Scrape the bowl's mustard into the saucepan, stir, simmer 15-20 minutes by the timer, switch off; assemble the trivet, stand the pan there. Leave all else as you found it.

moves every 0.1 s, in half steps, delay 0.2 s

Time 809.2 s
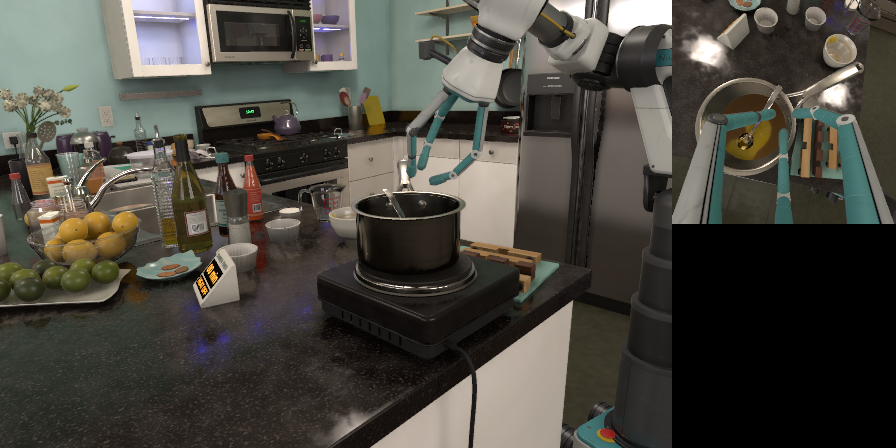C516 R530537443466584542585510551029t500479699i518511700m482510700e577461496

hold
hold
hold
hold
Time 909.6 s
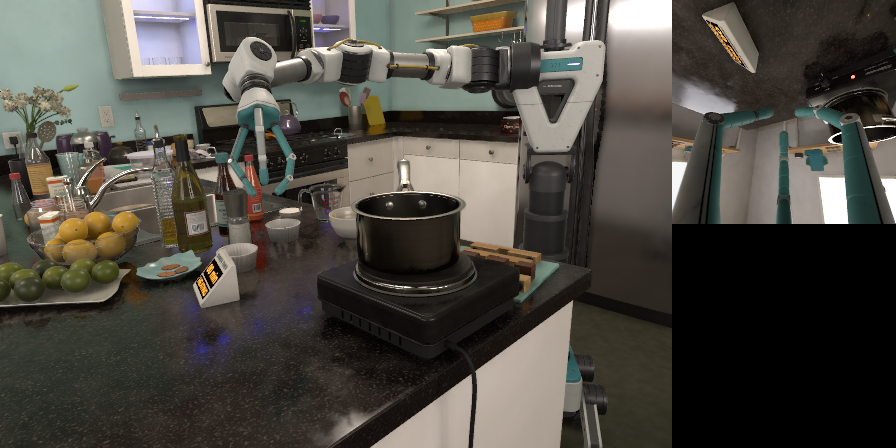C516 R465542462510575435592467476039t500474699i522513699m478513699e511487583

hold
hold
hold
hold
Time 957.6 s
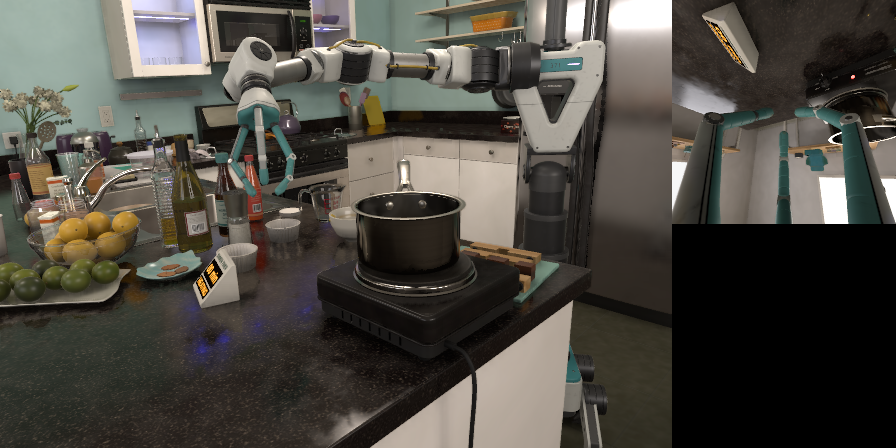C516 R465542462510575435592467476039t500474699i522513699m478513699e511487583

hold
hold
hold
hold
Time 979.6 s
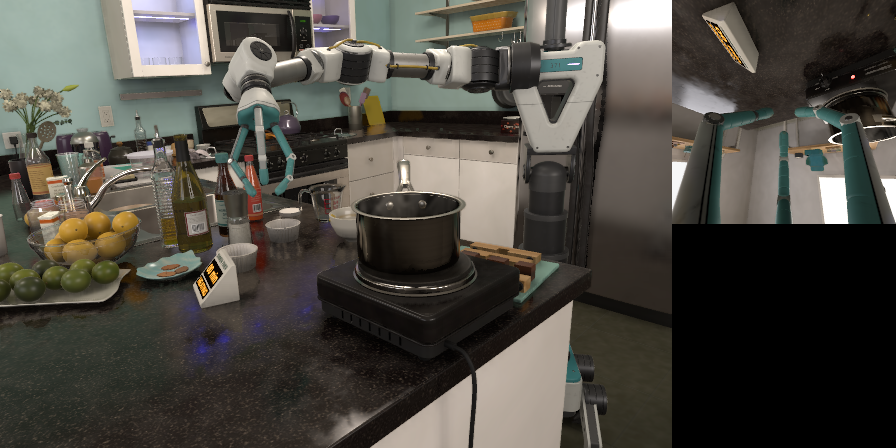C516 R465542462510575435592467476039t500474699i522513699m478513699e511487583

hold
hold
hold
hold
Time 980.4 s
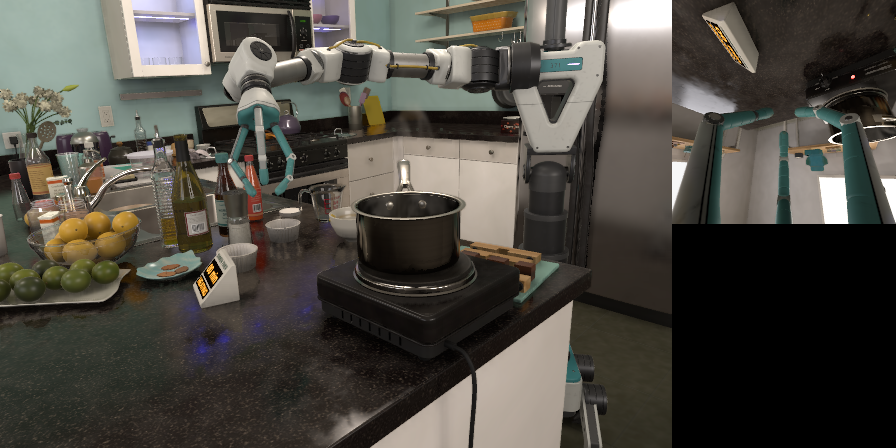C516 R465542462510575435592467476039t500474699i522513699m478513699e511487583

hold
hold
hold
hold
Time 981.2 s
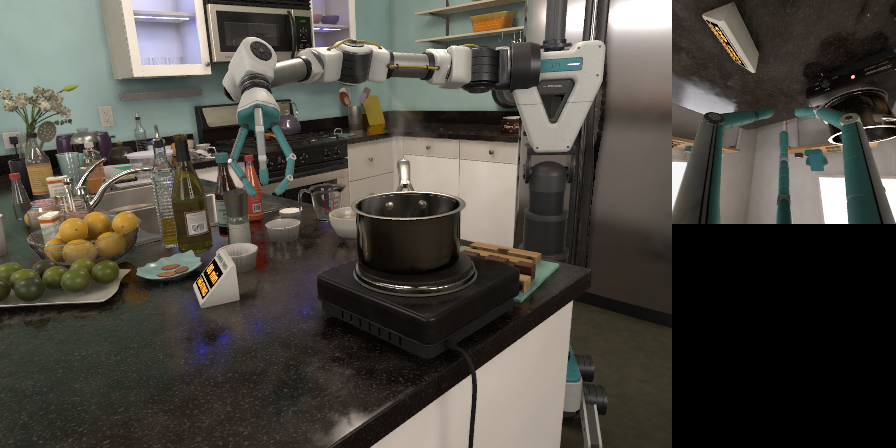C516 R465542462510575435592467476039t500474699i522513699m478513699e511487583

hold
hold
hold
hold
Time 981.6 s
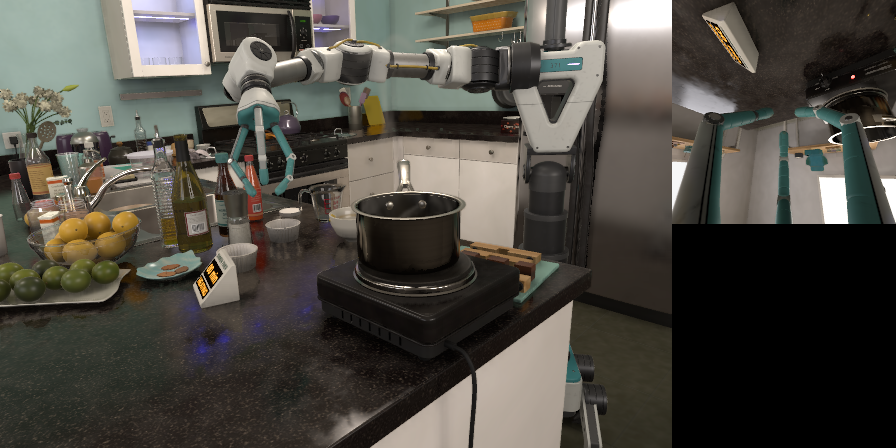C516 R465542462510575435592467476039t500474699i522513699m478513699e511487583

hold
hold
hold
hold
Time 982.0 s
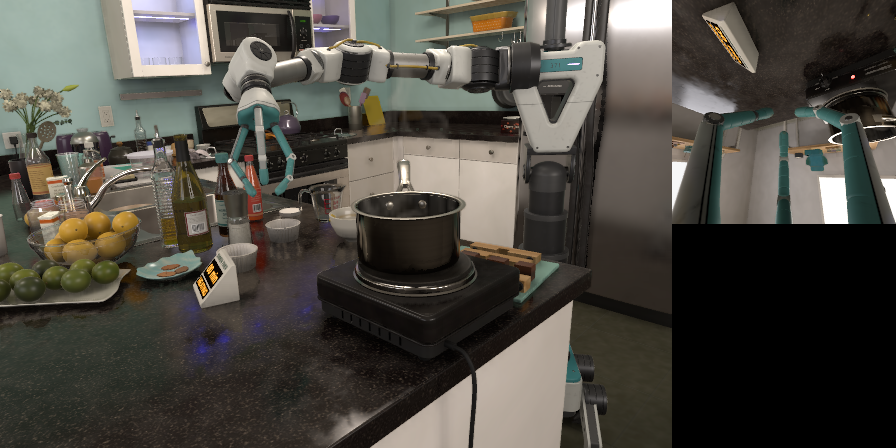C516 R465542462510575435592467476039t500474699i522513699m478513699e511487583

hold
hold
hold
hold
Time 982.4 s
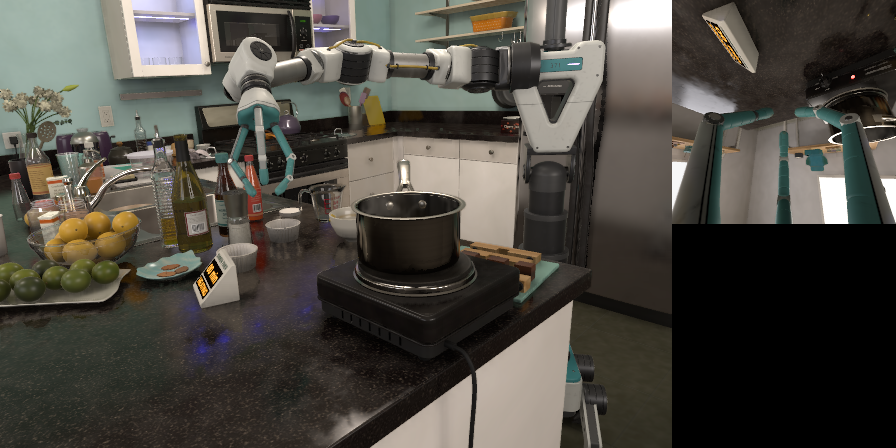C516 R465542462510575435592467476039t500474699i522513699m478513699e511487583

hold
hold
hold
hold
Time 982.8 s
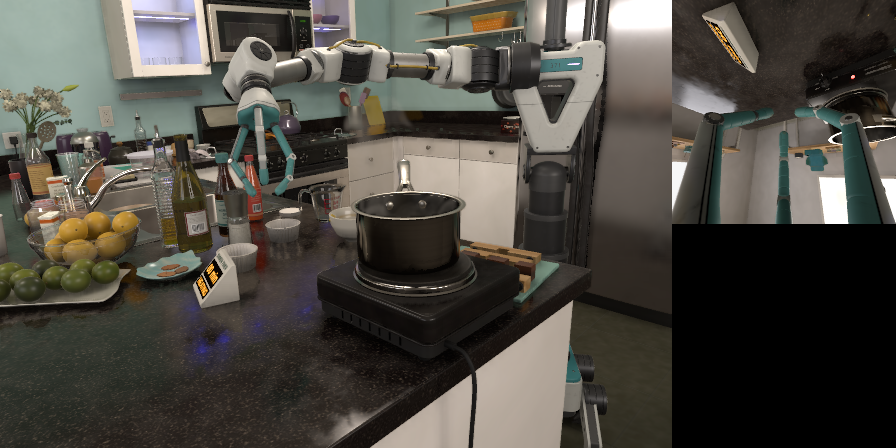C516 R465542462510575435592467476039t500474699i522513699m478513699e511487583

hold
hold
hold
hold
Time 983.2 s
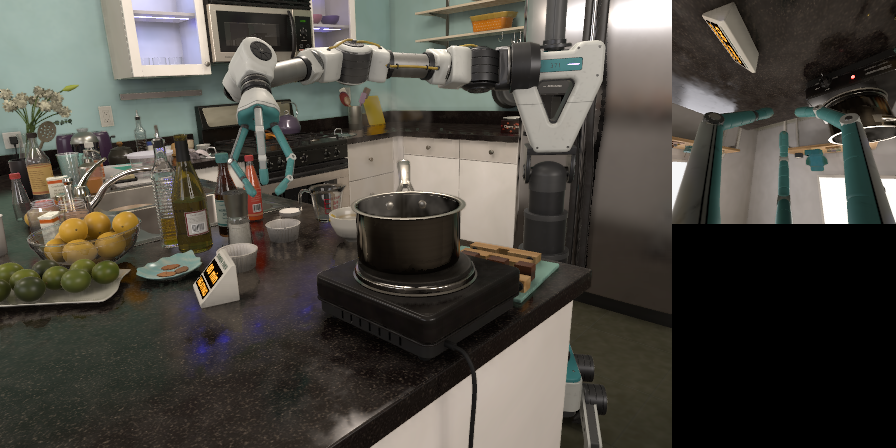C516 R465542462510575435592467476039t500474699i522513699m478513699e511487583

hold
hold
hold
hold
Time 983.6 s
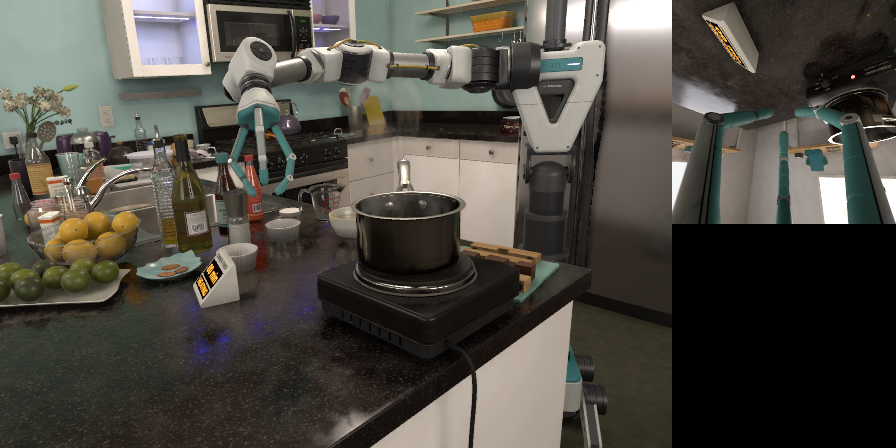C516 R465542462510575435592467476039t500474699i522513699m478513699e511487583

hold
hold
hold
hold
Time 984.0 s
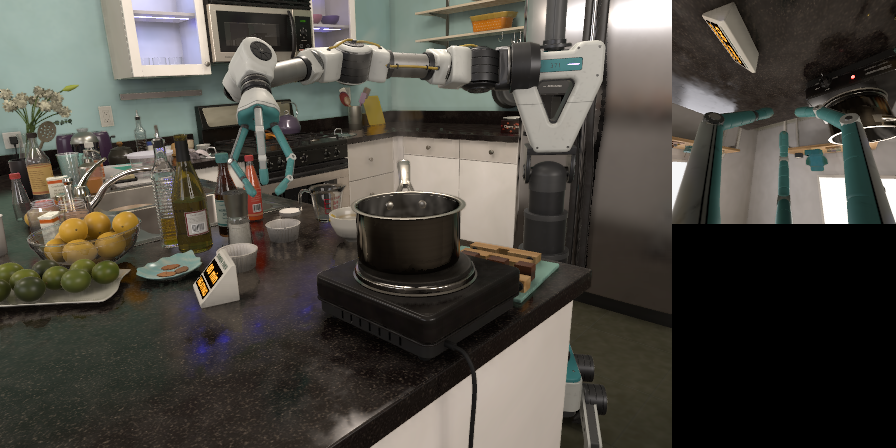C516 R465542462510575435592467476039t500474699i522513699m478513699e511487583

hold
hold
hold
hold
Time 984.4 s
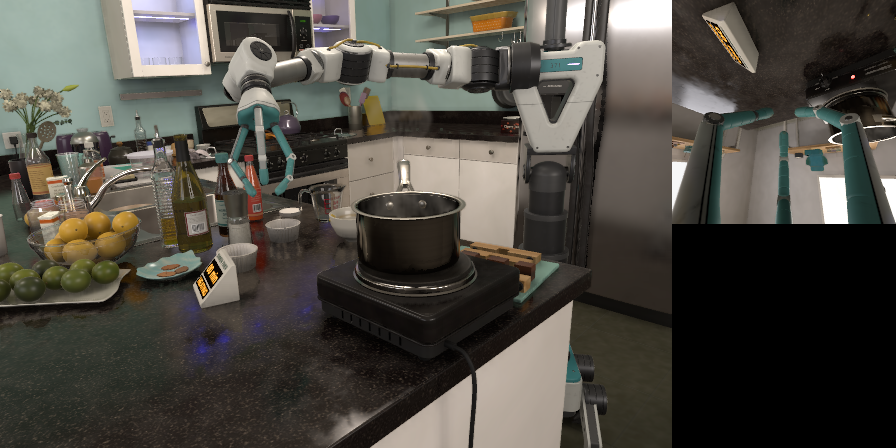C516 R465542462510575435592467476039t500474699i522513699m478513699e511487583

hold
hold
hold
hold
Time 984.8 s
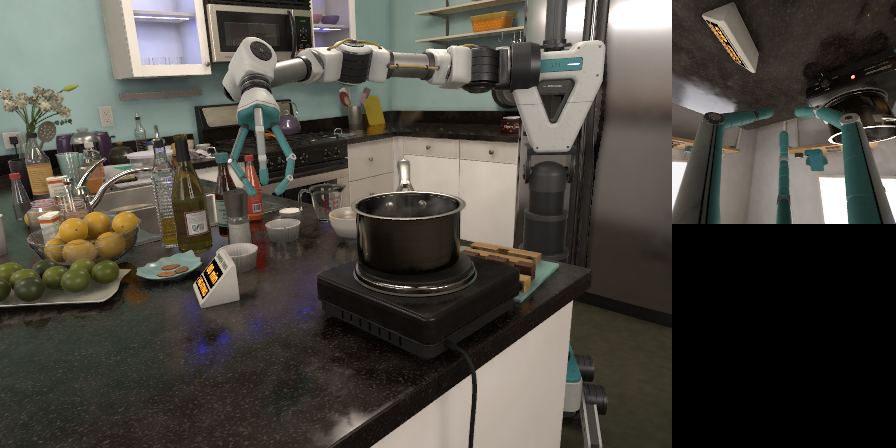C516 R465542462510575435592467476039t500474699i522513699m478513699e511487583

hold
hold
hold
hold
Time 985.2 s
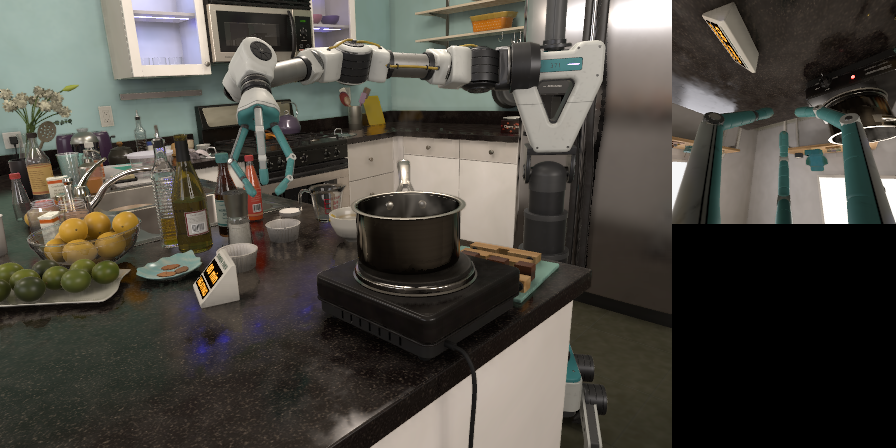C516 R465542462510575435592467476039t500474699i522513699m478513699e511487583

hold
hold
hold
hold
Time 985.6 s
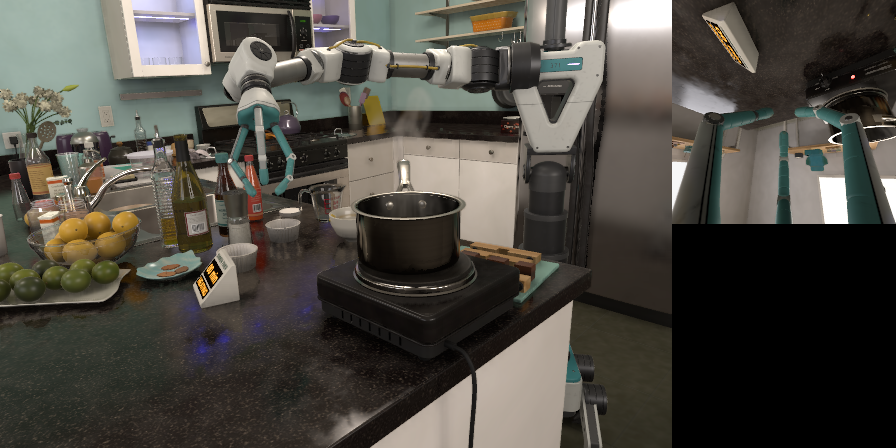C516 R465542462510575435592467476039t500474699i522513699m478513699e511487583

hold
hold
hold
hold
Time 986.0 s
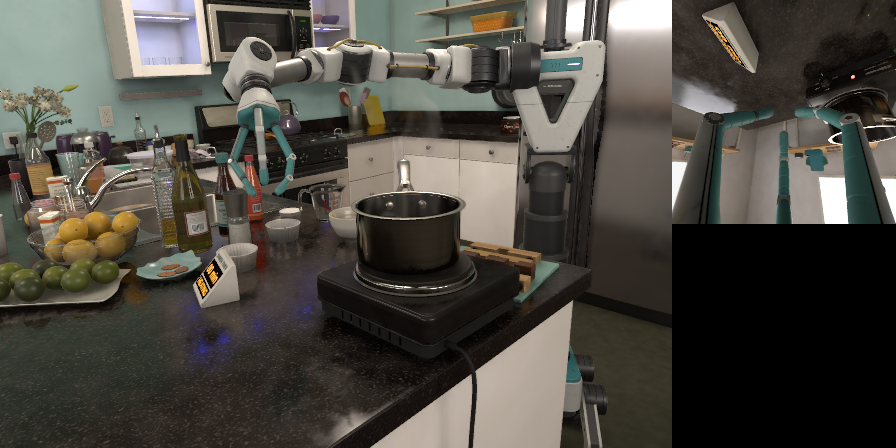C516 R465542462510575435592467476039t500474699i522513699m478513699e511487583

hold
hold
hold
hold
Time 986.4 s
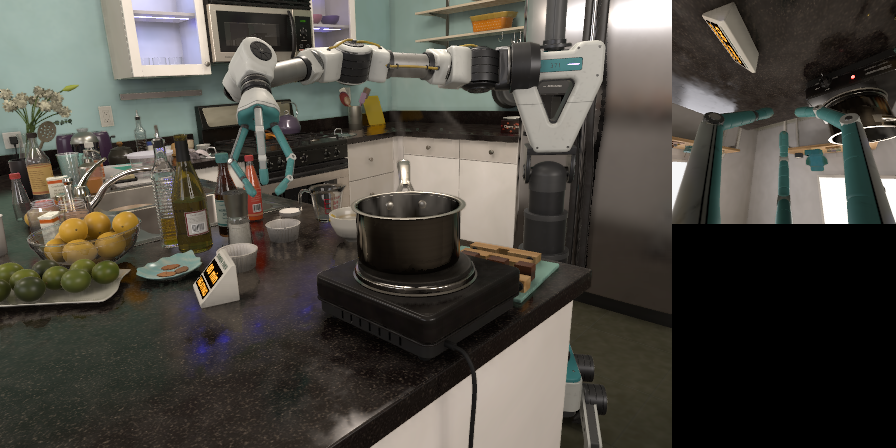C516 R465542462510575435592467476039t500474699i522513699m478513699e511487583

hold
hold
hold
hold
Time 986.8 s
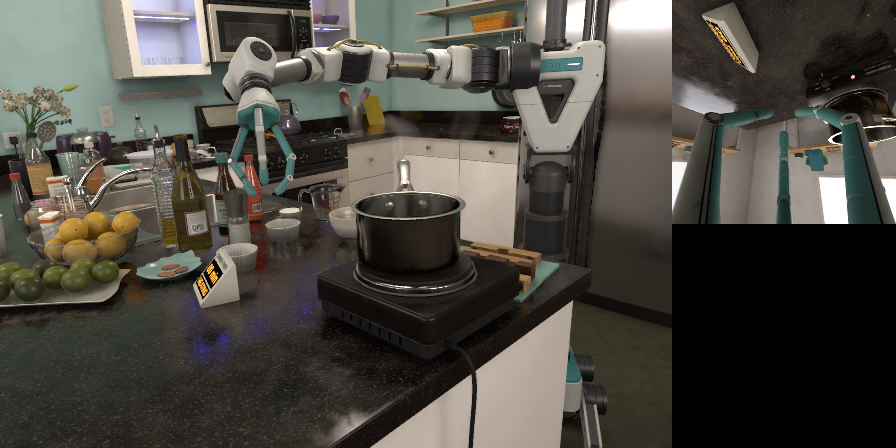C516 R465542462510575435592467476039t500474699i522513699m478513699e511487583

hold
hold
hold
hold
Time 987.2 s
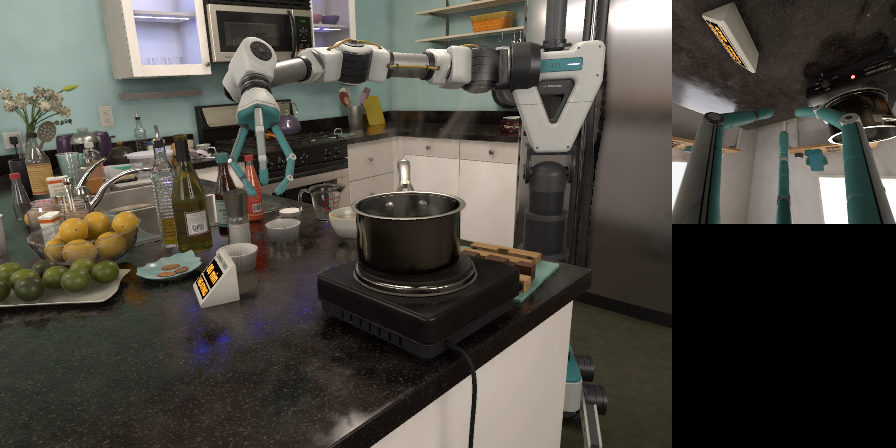C516 R465542462510575435592467476039t500474699i522513699m478513699e511487583

hold
hold
hold
hold
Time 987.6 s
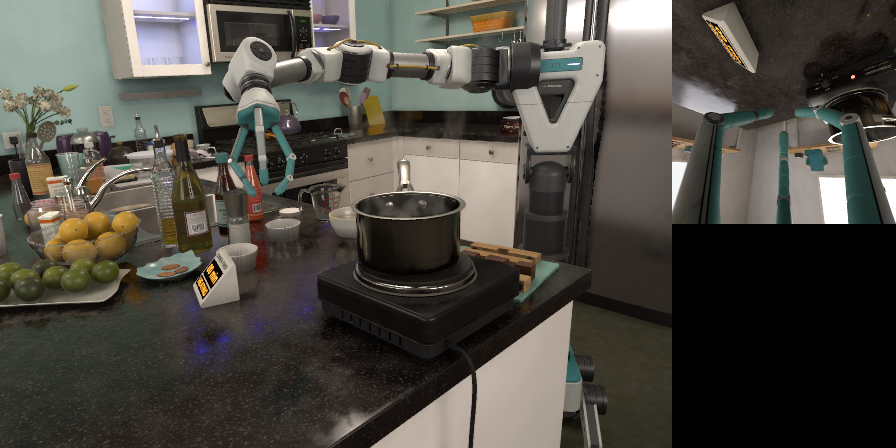C516 R465542462510575435592467476039t500474699i522513699m478513699e511487583

hold
hold
hold
hold
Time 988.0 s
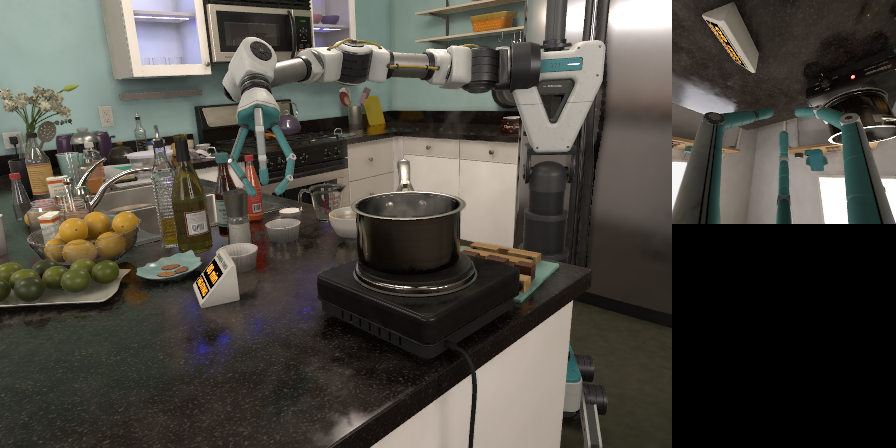C516 R465542462510575435592467476039t500474699i522513699m478513699e511487583

hold
hold
hold
hold
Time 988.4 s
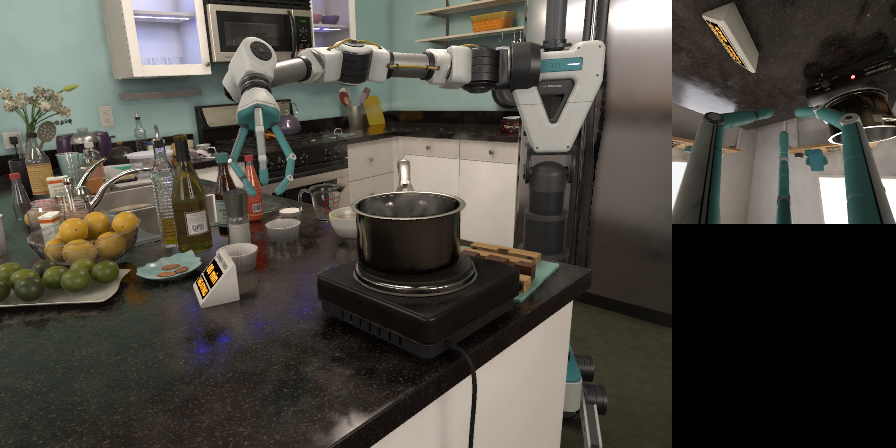C516 R465542462510575435592467476039t500474699i522513699m478513699e511487583

hold
hold
hold
hold
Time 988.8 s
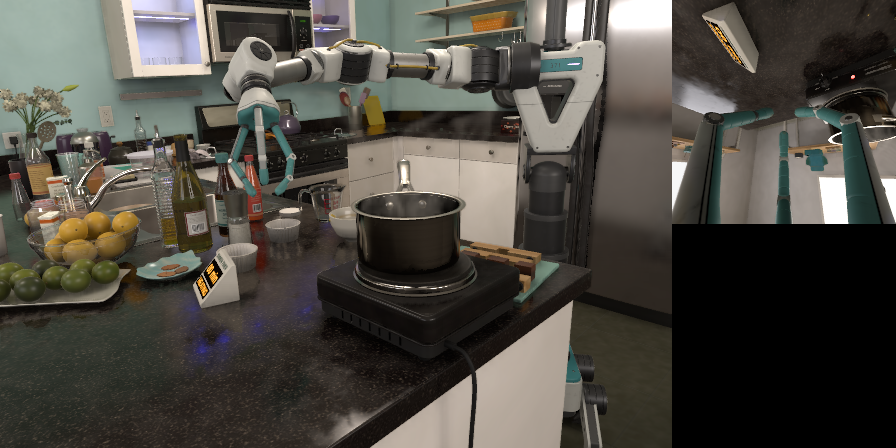C516 R465542462510575435592467476039t500474699i522513699m478513699e511487583

hold
hold
hold
hold
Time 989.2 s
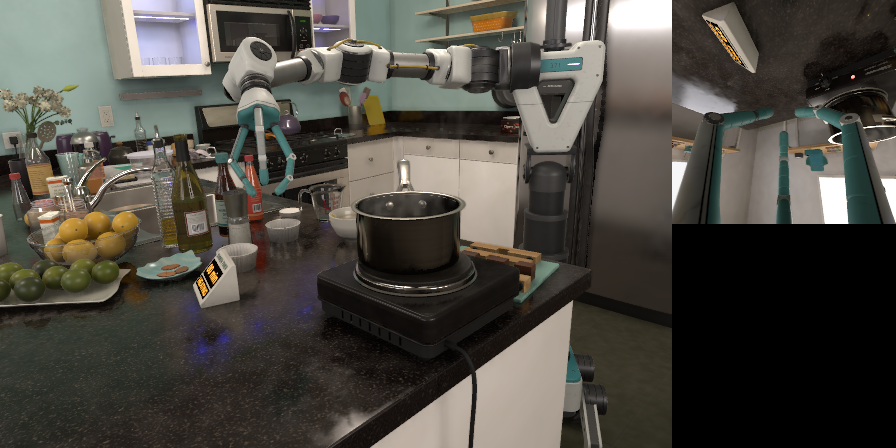C516 R465542462510575435592467476039t500474699i522513699m478513699e511487583

hold
hold
hold
hold
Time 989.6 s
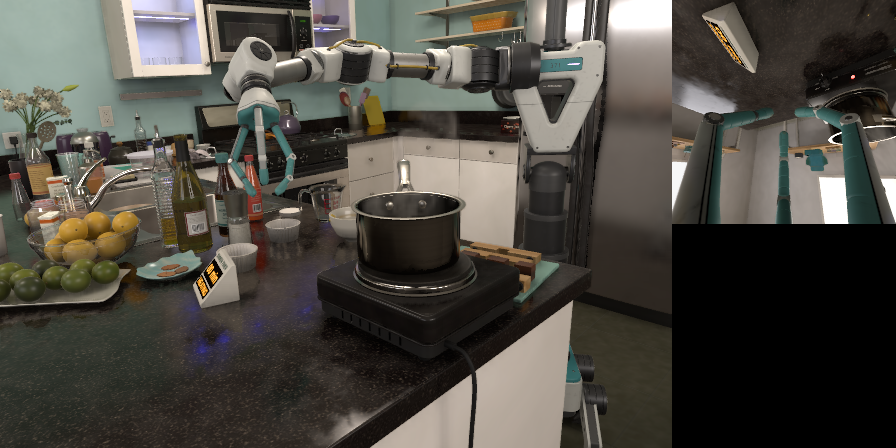C516 R465542462510575435592467476039t500474699i522513699m478513699e511487583

hold
hold
hold
hold
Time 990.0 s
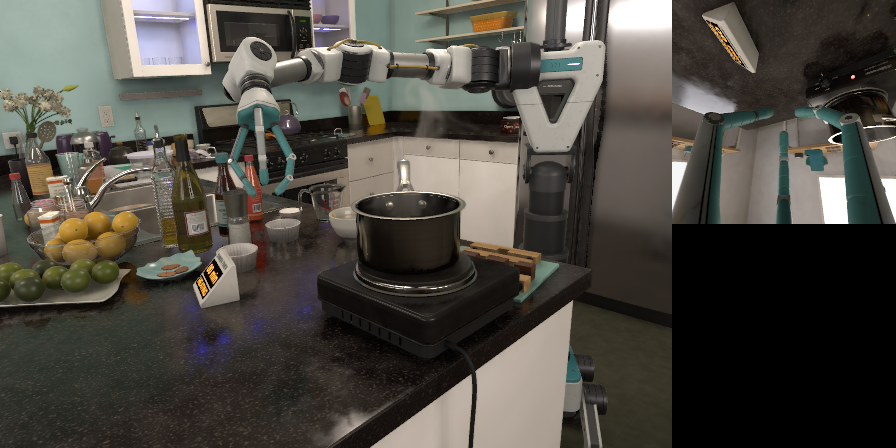C516 R465542462510575435592467476039t500474699i522513699m478513699e511487583

hold
hold
hold
hold
